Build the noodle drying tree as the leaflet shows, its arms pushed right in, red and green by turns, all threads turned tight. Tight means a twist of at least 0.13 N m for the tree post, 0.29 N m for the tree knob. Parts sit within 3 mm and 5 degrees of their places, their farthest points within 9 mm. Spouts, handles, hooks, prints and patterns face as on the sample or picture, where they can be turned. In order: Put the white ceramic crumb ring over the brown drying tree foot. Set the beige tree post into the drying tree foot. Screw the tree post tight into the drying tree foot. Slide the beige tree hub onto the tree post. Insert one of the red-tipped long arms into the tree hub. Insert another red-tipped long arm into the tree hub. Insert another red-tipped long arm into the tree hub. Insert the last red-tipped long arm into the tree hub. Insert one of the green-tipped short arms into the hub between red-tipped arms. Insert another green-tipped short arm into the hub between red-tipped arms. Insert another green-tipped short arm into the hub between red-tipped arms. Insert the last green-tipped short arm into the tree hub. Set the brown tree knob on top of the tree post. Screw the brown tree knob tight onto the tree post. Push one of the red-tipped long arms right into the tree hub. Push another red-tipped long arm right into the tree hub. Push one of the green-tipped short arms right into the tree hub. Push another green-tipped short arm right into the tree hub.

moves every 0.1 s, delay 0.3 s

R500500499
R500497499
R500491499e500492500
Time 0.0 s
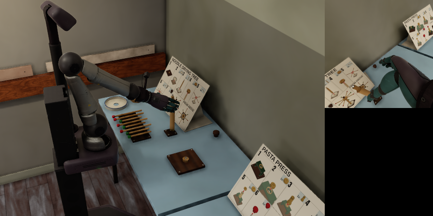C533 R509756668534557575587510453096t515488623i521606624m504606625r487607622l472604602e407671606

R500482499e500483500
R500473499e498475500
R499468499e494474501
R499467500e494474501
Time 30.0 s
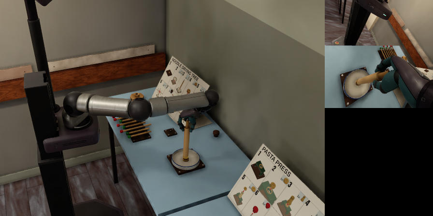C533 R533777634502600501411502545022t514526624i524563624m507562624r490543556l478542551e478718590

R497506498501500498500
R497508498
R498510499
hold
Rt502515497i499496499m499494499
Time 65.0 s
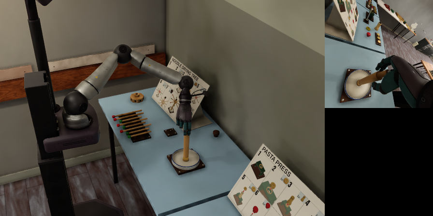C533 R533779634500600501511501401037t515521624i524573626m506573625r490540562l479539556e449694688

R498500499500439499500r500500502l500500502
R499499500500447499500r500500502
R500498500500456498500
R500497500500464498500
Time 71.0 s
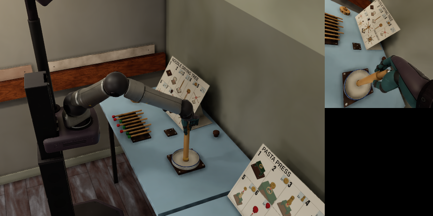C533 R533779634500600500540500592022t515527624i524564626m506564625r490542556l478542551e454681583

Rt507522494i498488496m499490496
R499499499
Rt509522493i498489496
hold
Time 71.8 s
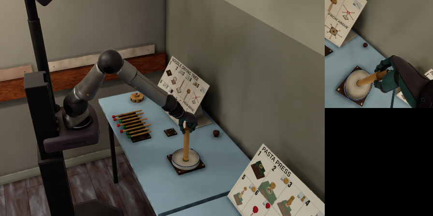C533 R533779634500600500589500546020t512528624i525563626m506564625r490543556l478542551e449666601

hold
R499499500500513500500t509521494i497487496
R499499500500526500500
R499498500500530500500
R499498500500521500500
R499498499
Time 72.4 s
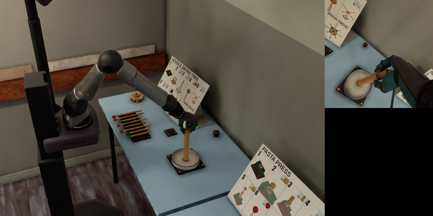C533 R533779634500600500592500540020t513528624i525563626m506564625r490543556l478542551e449664607

Rt513522493m500489495
hold
hold
R499499499499511500500t515526490i497486494m499487494
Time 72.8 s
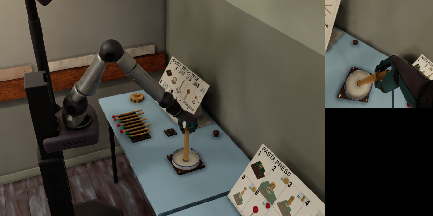C533 R533779634500600501598500518020t510528624i525562626m506564625r490543556l478542551e448661617

R499499499499521500500t516538482i496479491m499481490e498497553
R499499499499529500500t516541480i495477490m499479490
R499498499500524499500t517540480
R499497499500515499500t519540480
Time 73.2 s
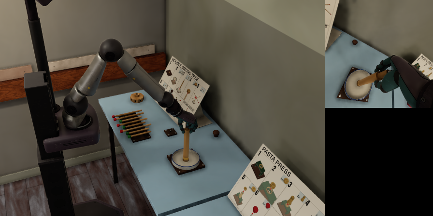C533 R533779634500600500599500513019t510529624i525562625m506564625r490543556l478542551e448661624

Rt522540479m500479489
hold
hold
Rt521538482i495480491m501481490
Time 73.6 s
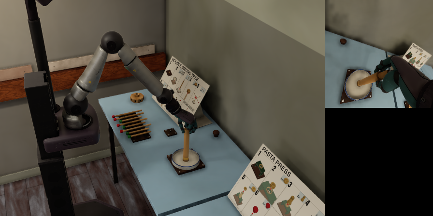C533 R533779634500600500599500490017t505530623i525560625m505564625r490543556l478542551e447661638

Rt511517496i497491497m501491497
Rt500499500i500501500m500501500
Rt500497500i499503500m500503500
Rt500496500i500505500m499504500
Rt504488500i501513499m500513500r500499502l500499501
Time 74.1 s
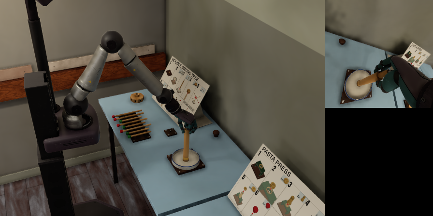C533 R533779634500600500599500489017t505530623i526560625m504564625r490543556l478542551e447661639

Rt507489501i500514499m501509500r500498506l501498505
Rt508492501i498511500m502505500r500499505l500498503
Rt506498501i497503501m502500500r500499503l501498505
Rr500500502l500500503
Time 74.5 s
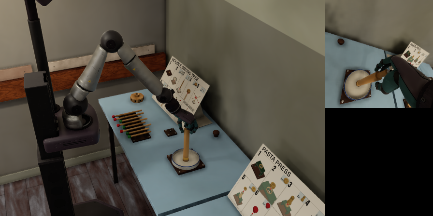C533 R533778634500600500599500488039t508520623i527573625m504575625r490542558l478541552e446661640

Rt502501500i499498500m501500500r500500502l500500503
Rt501501500r500500502l500500502
Rr500500502
R499490500r500500502l501500501
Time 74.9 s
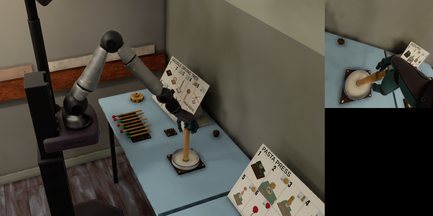C533 R533779634500600500599500488042t514518624i524575625m506575625r490541563l478540558e447661640

R499478500r500500502l501500501
R499462500
R499452499r500499501
R499450499r500499501l500500501
R499455499
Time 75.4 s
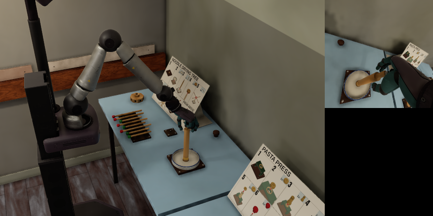C533 R533775634500600500599500488042t514518624i524575625m506575625r490541565l479540559e445660640

R499469499
hold
R499494499
hold
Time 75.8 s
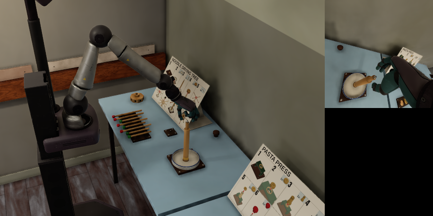C533 R533758634501600500599499488042t514518624i524575625m506575625r490540566l478539560e433654640

hold
hold
hold
Rt501495501i499506501m500494497
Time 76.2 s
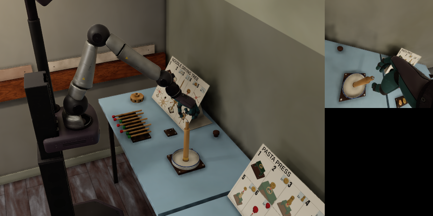C533 R533756634500600500599500488042t514518624i524575625m506575625r490540566l478539560e433654640

Rt500485502i496517502m499481485
Rt500476500i495525500m499471466
Rt500475498i494524497m500475459
Ri494514496m501487466
Ri496506498m501497485
Rt500497499m500499494
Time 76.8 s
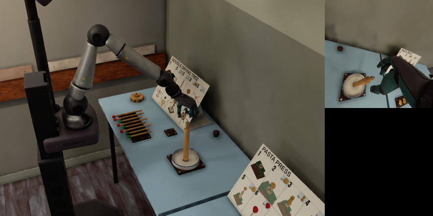C533 R533756634500600500599500488057t515501626i520596627m505550602r490540566l478539560e433654640

Rm500500496
hold
hold
R500500499e501502509
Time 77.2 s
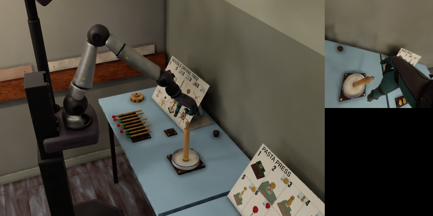C533 R533756634500600500599500488071t515489623i515606624m506543578r490540566l478539560e433654640

Re501503515
Re501504520
Re500505521
Re500505522
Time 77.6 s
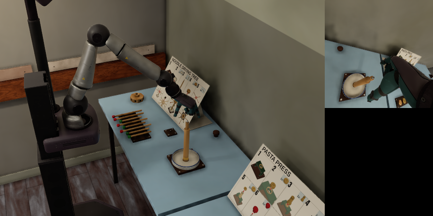C533 R533756634500600500599500488072t515488623i515605624m506543574r490540566l478539560e433654640

R498500501t500512502i500494502e499506522
R494503510502501499500t500517502i500489502e497503517
R488507522503501499500t500515501i500488501
R481512536506502499500t500510500i500489500
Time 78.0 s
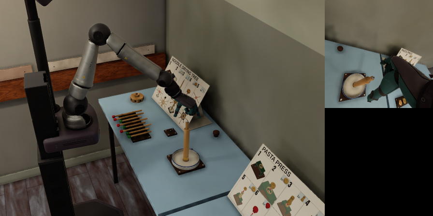C533 R533756634500600500599500488071t515488623i515605624m506543574r490540566l478539560e433656649

R476516547507502499500t500510499i500491499
R473518554508502498500t500506500i500489500
R472519557509502498500t500506500i500489500
R471519557509502498500t500504500i500495500
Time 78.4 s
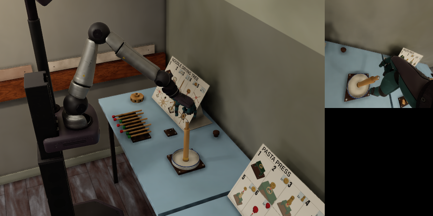C533 R530758640501600503599499487048t515505625i515592626m506543574r490540566l478539560e431656653

R471519557509502498500i500496500
R471519557509502498500t500503500
R471520557509502498500t500501500i500496500
R471520557509502498500t501506499i501492499m500500498r500500498l501500498
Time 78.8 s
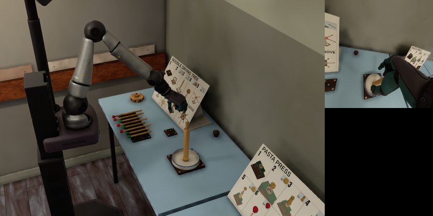C533 R521765660504599513599499484034t515512625i515580625m506543574r490540566l478539560e426656657

R472520557509502498500t500503500i500497500m500501500r500501500l501500500
R472519557509503498500t501500500i500502500r500500501
R472519556509503498500t500498500m500500501r500500501
R471519557509502498500t500498500
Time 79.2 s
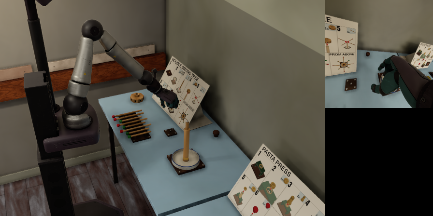C533 R512772680506597523598498482029t515515624i515576625m506543574r490540566l479539559e422657663

R471519557509502498500
R472520557509502498500
R472520557509502498500
R471520557509502498500
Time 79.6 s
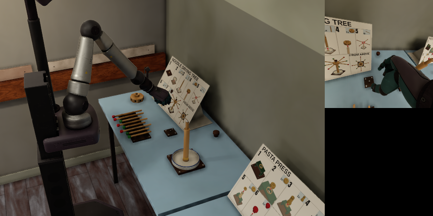C533 R501779703510594534598498478030t515516624i515578625m506544574r490540566l479539560e418663675

R471519556509502498500
R471519557509502498500
R472519557509502498500
R471520557509502498500
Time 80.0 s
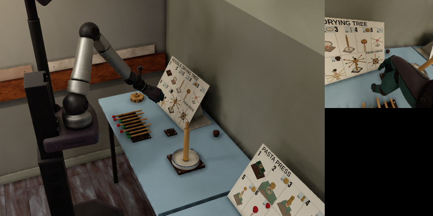C533 R492786723513589543597498475030t515516624i515578625m506543574r490540566l479539560e413670685

R471520557509503498500
R471520557509503498500
R472520557508502498500
R472520557508502497500
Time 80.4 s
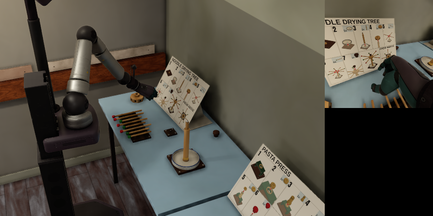C533 R482793743516584551596498473030t515516624i515578625m506543574r490540566l479539560e407679695

R472520556509502497500e489536522
R471520556509502498500e489539521
R471520557509502498500e490541520
R472519556509502498500
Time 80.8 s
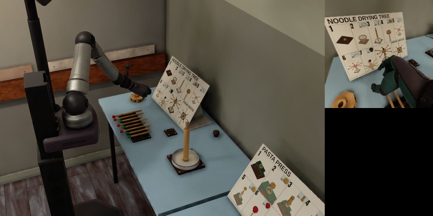C533 R474799761520579558595498470030t515516624i515578625m506543574r490540566l479539560e404687701

R473520552508502498500
R481522537506501499500
R489523521504501499500
R496516508
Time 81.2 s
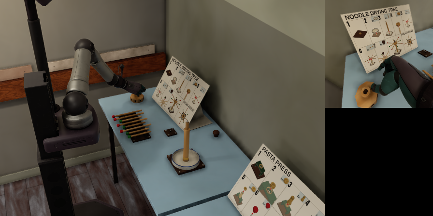C533 R465806781523572565594499467030t515516624i515578625m506543574r490540566l479539560e401701708

hold
hold
hold
hold
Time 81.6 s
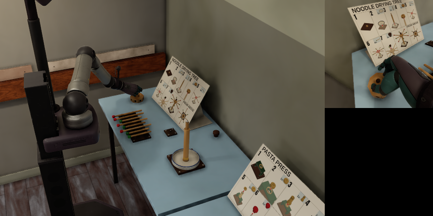C533 R460814792525568568594499466030t515516624i515578625m506543574r490540566l479539560e401713712

hold
hold
R500499498
hold
R500499498
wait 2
R500509499
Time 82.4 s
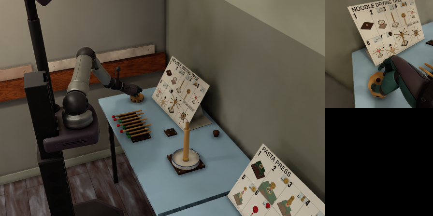C533 R460814792525568569594500466030t515516624i515578625m506543574r490540566l479539560e401713712

R500519500
R500525500
R500521499e499521504
R499513499e497514502
hold
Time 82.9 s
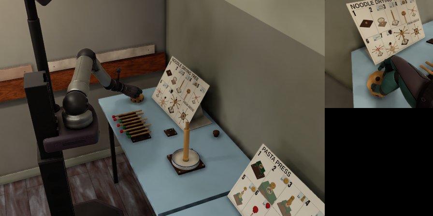C533 R460818792525568569594500466030t515516624i515578625m506543574r490540566l479539560e401715712

R499501499
hold
hold
Rt500505500i500495500
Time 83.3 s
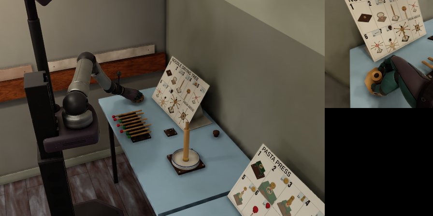C533 R460823792525568569594500466030t515516624i515578625m506543574r490540566l479539560e400721713

hold
Rt499505500
Rt499504500i500496500
Rt499504500i500496500
Rt499504500i499496500
Rt499504500i499496500
Rt499504500i500495500
Rt499501500i500498500
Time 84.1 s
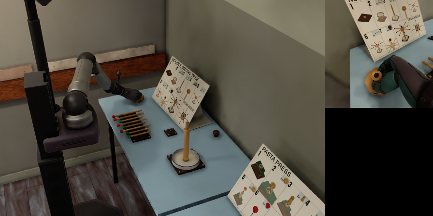C533 R460823792525568569594500466021t516522624i515571625m506543574r490540566l479539560e400721713

Rt500506499i501494499m500500499r500500499l500500499
Rt500510497i501490497m500500497r500500497l500500497
Rt500507498i501493498
Rt500505499i501495499m500500497r500500497
Rm500500497r500500497l500500498
Rm500500497l500500498
Ri500495499m500500497r500501497l500500498
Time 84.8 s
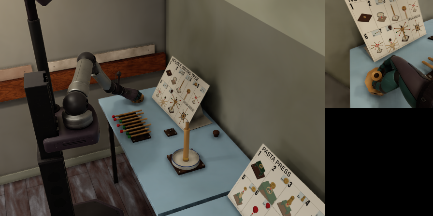C533 R460823792525568569594500466017t516524624i515569625m506543571r490540563l479539557e400721713

hold
Rm500501498l500501498
hold
hold
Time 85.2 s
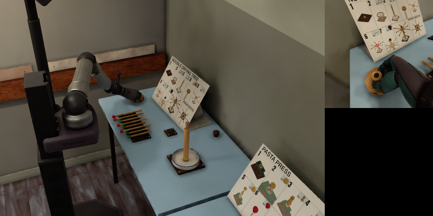C533 R460823792525568569594500466018t516524624i515569625m506543567r490541560l479540555e400721713

R500488498
R502476494
R508466480500503500500
R515465463500506500500
R520467450500508500500t501506499i501494499r500501499e495459488
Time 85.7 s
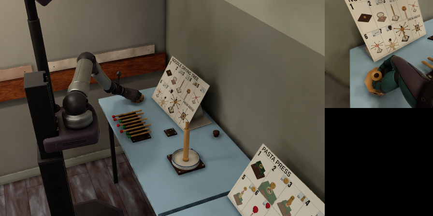C533 R460822792525568568594500466018t516524624i515569625m506544566r490541559l478541553e400720713

R523468445500509500500t501508498i501492498m500500499l500501499e495461487
R524469443500509500500t501509498i501491498m500500498r500501498
R524470443500509500500t501510498i501490498m500500497l500501498
R525471442500508500500t501511498i501489498r499501498
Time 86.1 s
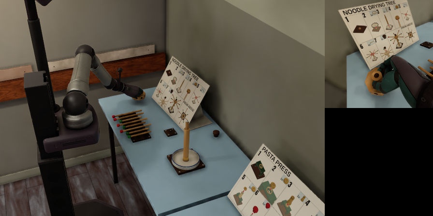C533 R465810780530568567592500460018t515524624i515569625m506544566r490541559l478541553e399704709

R525472442500508500500t501512497i502488497e501469484
R525472442500509500500t501513497i502487497m500501499e501471484
R525472442500509500500r500501499
R525472443500509500500
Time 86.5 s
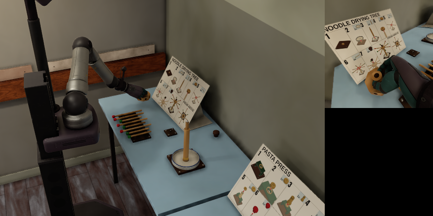C533 R474800761536568564587500451017t516524624i515568625m506544563r490542557l478542551e399691704

R526472442500508500500
R525472443500508500500
R525471442500509499500e506476479
R525472443500509499500e506477479
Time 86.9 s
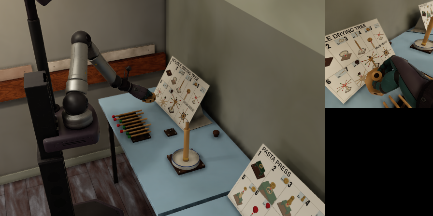C533 R482792744541568560582500443018t516524624i515568625m506545562r490543556l478542551e400684699

R525472443500509500500e507477478
R526471443500509500500e509477476
R525471443500509500500
R525472442500509500500
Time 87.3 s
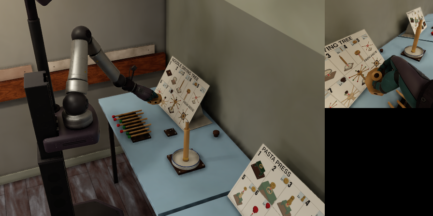C533 R492781722548568555576500435018t516524624i515568625m506545562r490543556l478542551e403673690

R525472443500509500500
R525472442500509500500
R525472443500510499500e507483476
R525472442500510499500e506485477
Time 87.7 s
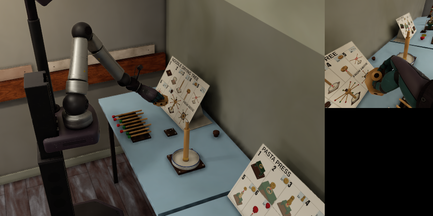C533 R500773705553568551569500428018t516524624i515568625m506545562r490543556l478542551e406667683

R525473443500511500500e505487479
R525474442500511500500e506488479
R524475442500511500500
R524475441500512500500
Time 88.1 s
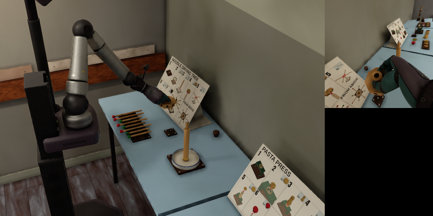C533 R509764685558568545561500421018t516524624i515568625m506545562r490543556l478542551e409660674

R524476441500512500500
R525478441500513500500
R525479440500513499500
R524481440500514499500
